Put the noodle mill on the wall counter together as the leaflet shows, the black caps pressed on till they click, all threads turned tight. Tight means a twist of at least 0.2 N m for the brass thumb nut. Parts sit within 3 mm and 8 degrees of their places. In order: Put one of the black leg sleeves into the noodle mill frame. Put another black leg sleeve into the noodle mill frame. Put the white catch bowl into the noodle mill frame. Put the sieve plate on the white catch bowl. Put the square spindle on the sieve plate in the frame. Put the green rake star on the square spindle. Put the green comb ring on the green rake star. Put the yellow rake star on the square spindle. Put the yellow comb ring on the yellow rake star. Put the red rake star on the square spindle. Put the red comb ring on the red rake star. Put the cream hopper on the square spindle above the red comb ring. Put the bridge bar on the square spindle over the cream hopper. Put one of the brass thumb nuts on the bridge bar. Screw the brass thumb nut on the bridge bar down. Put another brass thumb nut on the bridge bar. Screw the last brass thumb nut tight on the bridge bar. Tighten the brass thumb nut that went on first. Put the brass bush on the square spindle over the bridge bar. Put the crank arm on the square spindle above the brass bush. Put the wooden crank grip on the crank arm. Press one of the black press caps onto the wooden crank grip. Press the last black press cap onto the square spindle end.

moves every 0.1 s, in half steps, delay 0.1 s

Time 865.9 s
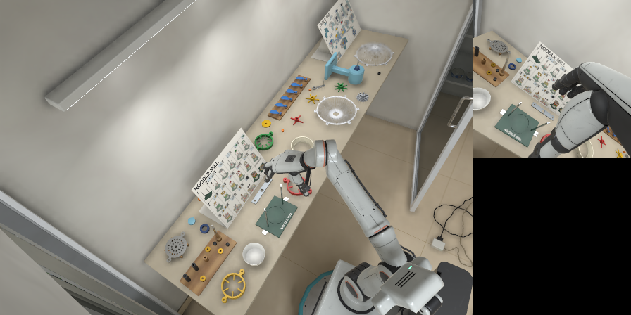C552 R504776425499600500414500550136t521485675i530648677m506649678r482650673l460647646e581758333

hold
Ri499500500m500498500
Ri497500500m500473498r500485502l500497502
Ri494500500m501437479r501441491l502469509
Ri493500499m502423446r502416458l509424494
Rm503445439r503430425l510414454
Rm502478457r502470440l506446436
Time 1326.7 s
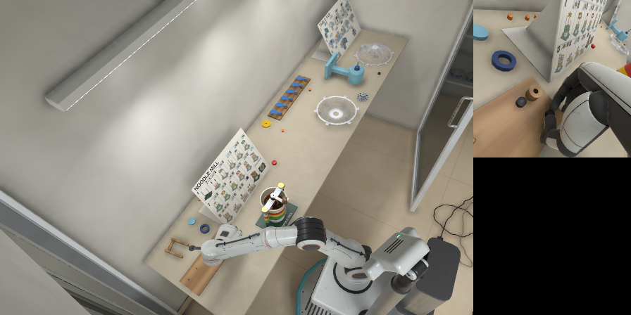C552 R429875407500600500527500596002t524548654i526581656m509562605r486557593l470556584e521771372

Rt500504499i500497500m500500495r500500496l501501496
Rm500500495r500500496l501501496
Rt501504499i501496499m500500496r500500496
R504498501i501497499m500501496r500501497l500501497
R504486501
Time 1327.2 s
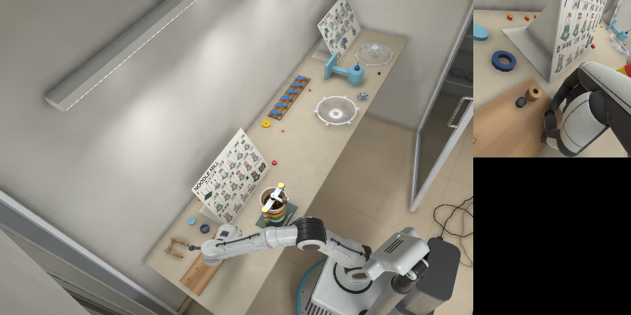C552 R429875407500600500527500596001t524548654i526581656m509562597r486557587l470557578e521771372

R506468503r499502498
R516442504500502500500
R528426508500504500500
R538414512500506503500
R544412515501506501500
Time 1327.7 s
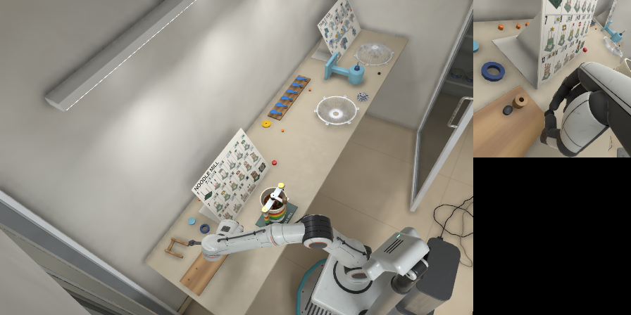C552 R433862408499600500528500596002t525548654i526581657m509563595r486559585l470558577e526768372

R548408516501506501500
R551408516500508500500
R558414517500508500500
R566420518500508500500
R575428522500510500500
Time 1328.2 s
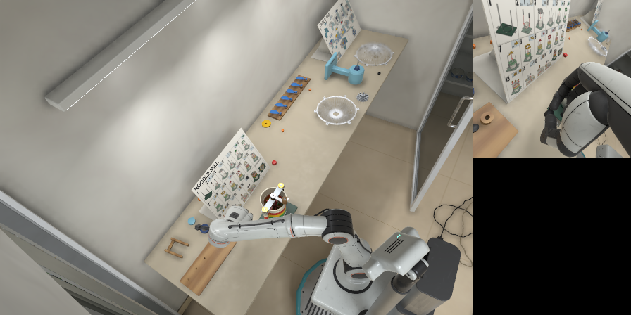C552 R447838412497600500535501594002t525548654i526581657m509563595r486559585l470558577e542760372

R578436525503510500500
R585446526503510500500
R590454528501512499500
R594460529501512499500
R594464529503512500500
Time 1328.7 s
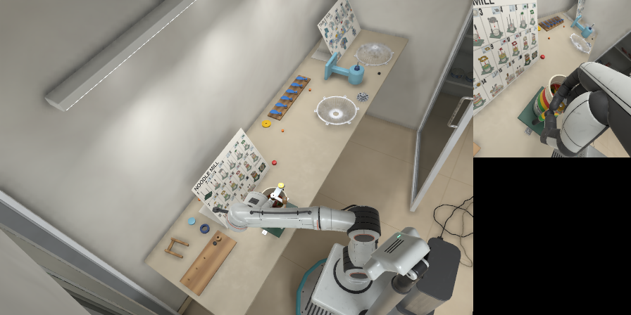C552 R469823420495600502543501590002t525548654i526581657m509563595r486559585l470558577e562756372

R595466530503512500500
R594466529501512499500
R595466530501512499500t501506498i500495498m500500499r500501499l500500499
R594466529503512500500m500500498r500501498l500501498
R581472525503510500500t501507498i500494498m500501497r500501497l500501498
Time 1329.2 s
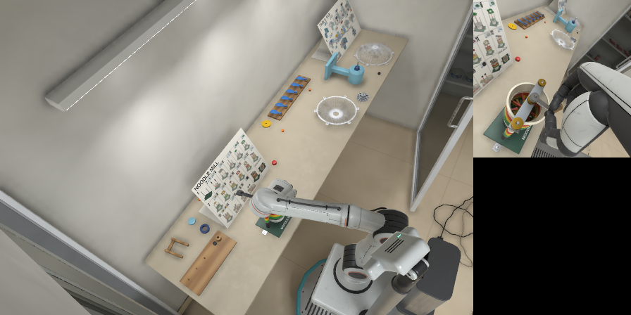C552 R495813428493600503552501585002t525549655i526581657m509563594r486559584l469558576e583757367

R564480520501508499500
R537502513t501507497i501494497m500501497r500501497l500501498
R511520505
R501520501
hold
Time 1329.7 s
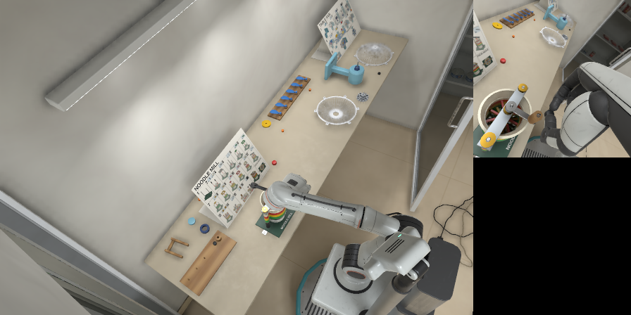C552 R506813431493600504556501583002t525549655i526581657m509564590r486560580l468559573e592759363

hold
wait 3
R499500501
hold
R499500501
hold
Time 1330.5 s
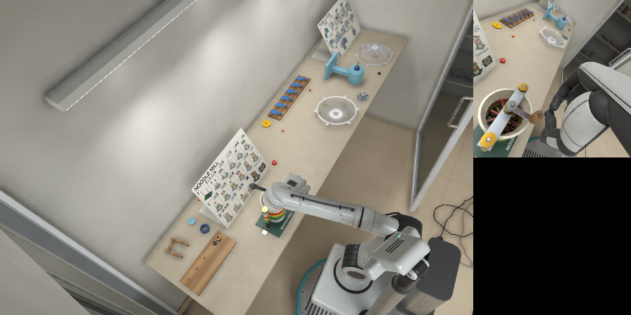C552 R506813431493600505556500583002t525549655i526581657m509564590r486560580l468559573e591759363

hold
hold
R496506504500500503500
R490512507499500507500
R490514507
R494514506499500504500
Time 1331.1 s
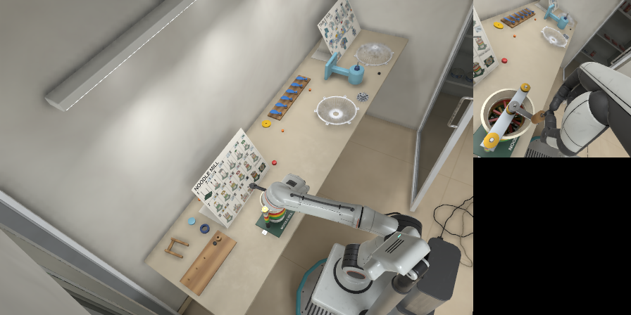C552 R504815432491599504556502583002t525549655i526581657m509564590r486560580l468559573e591759363

R497512503
R500510503
hold
hold
hold
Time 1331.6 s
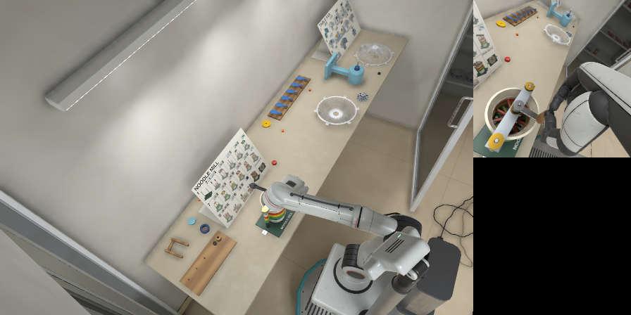C552 R503818433489599504556503583002t525549655i526580657m509564590r486560580l468559573e591759362

R500508500t502512494i502490495m500500501r500501500
R500516500t502517491i503485492
R499522501t503518491i503484492m500499500l501500500
R499530501m500500499
R496534502t502518492i503484492r499500499
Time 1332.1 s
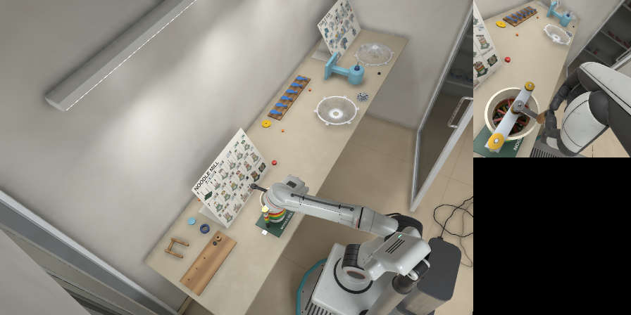C552 R503818433488599504556503583002t524548654i526580656m509564591r486561580l469559573e591759362

R496526502
Rt503516493i503485492
R493510504
R494502503t504517493i503484492
R496496502
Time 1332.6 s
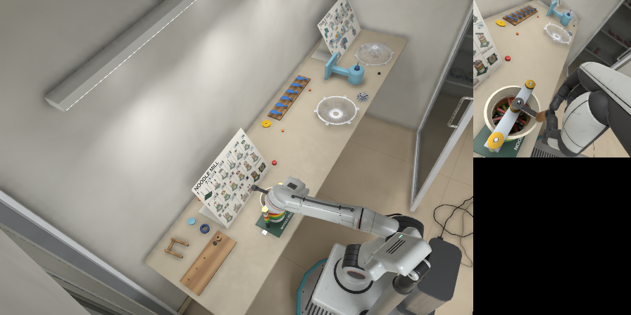C552 R503820433488599505556503583002t522548653i526580656m509564590r485561580l469559573e592759362

R499488501
R500482500
R500486500
hold
R501498501
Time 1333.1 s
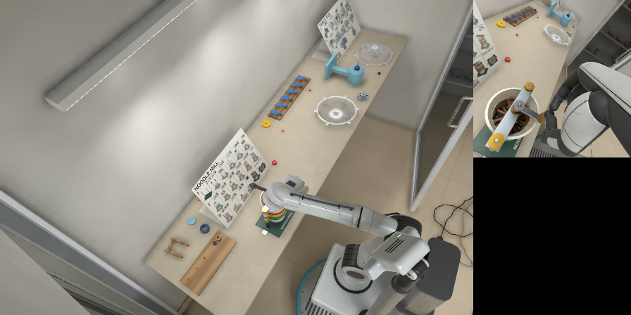C552 R503817433489599504556503583002t523549655i526580657m509564590r485561580l469559573e591759362

hold
hold
Rt503518491i503484491m500500499r500501499
R500502500
R500506500
R501506501t502509496i502492496
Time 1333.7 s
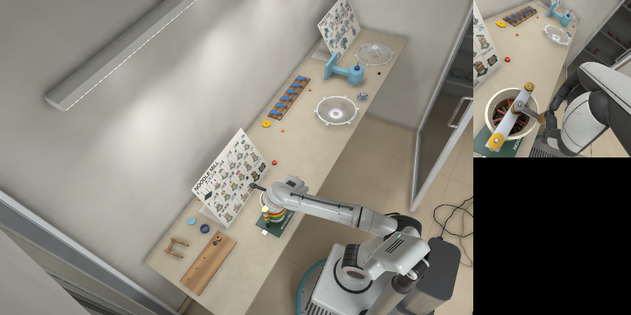C552 R503817433489599504556503583002t523549655i526580657m509564589r485561580l469559573e591759362

Rt501500500i500499500m500500501r500499500
Rt500499500i500501500
R500502500t500498500i500502500
Rt500497500i500503500
Rt500497500i499503500
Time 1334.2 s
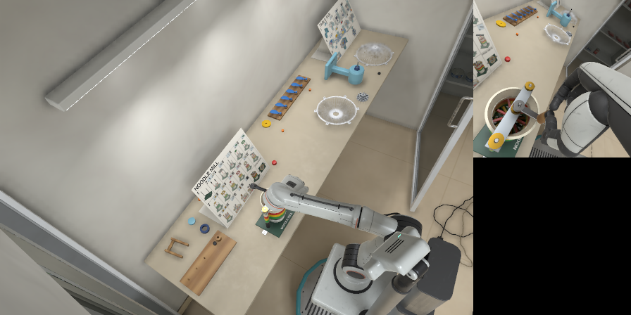C552 R503818433489599504556503583004t523547655i526581657m509564590r486560580l469559573e591759362

Rt500493500i498510500m500499506r500498503l501498503
Rt501493500i499511500m500498510r500498509l500498504
Rt501495500m500498511r500498508l501497508
Rt501499500m500500508l500499505
Rm500500505r500500503l500500504
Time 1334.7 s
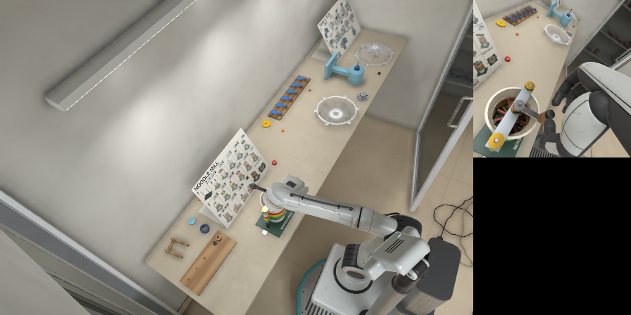C552 R503818433489599504556503583017t524539655i525593657m509562601r486558588l469556579e591759362

Rm500500503r500500503l501500502
Rm499500502r500500503l501500502
Rr500500503l501500502
Rm500500501l500500502
Rr500499502
Rl501499501
hold
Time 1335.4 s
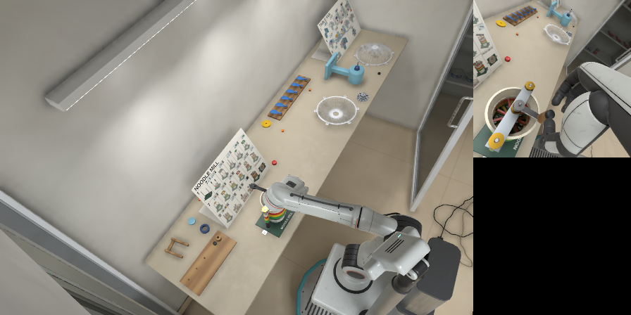C552 R503818433489599504556503583016t524540655i525594657m509562605r486557594l470556584e591759362

hold
R496484499500498500500
R489472495500494500500
R466482484501484499500
R441504474500474497500
R426518468500468497500
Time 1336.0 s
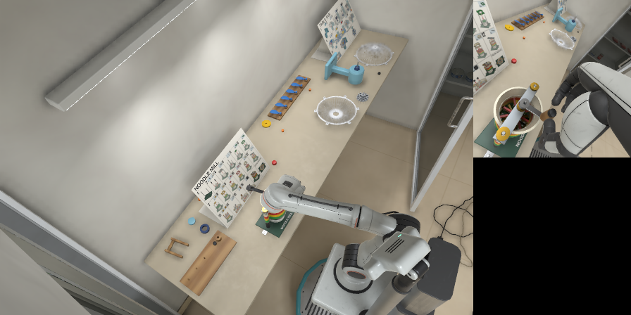C552 R498815430490599504549502587016t524540655i525594657m509562605r486557594l470555584e590758364

R417524462499464499500
R417526462499464499500
R419528464499464499500
R417528462500462500500
R416526461499462501500
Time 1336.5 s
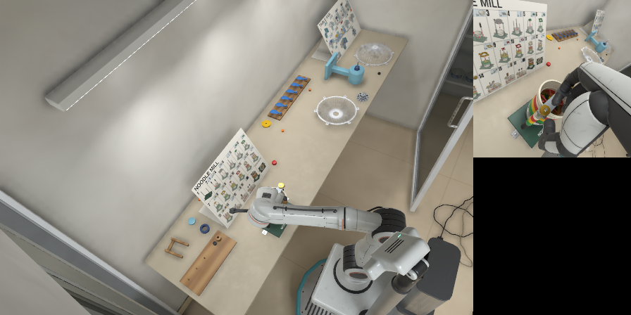C552 R476822420494600501518501598016t524540655i525594657m509562605r486557594l470555584e581756369

R417526465499462501500
R419530467499462501500
R416536469499464501500
R415542474500464500500
R415550482500462500500
